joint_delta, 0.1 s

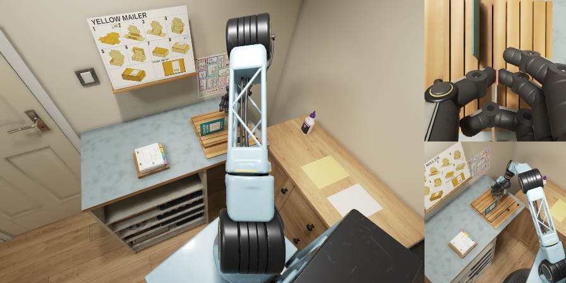R joints 40 54 -15 81 42 66 -54, 636 -473 136, 21 43 -88, 93 -35 5, 0, tips 0 -10 174, 30 19 178, 0 10 175, -30 -25 119. Torso joints 618. Camera 1 154 906, 51 -41 -76, -63 -78 0

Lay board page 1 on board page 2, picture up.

R499485498499494512509500t500515493i500500500m500480489r500500500
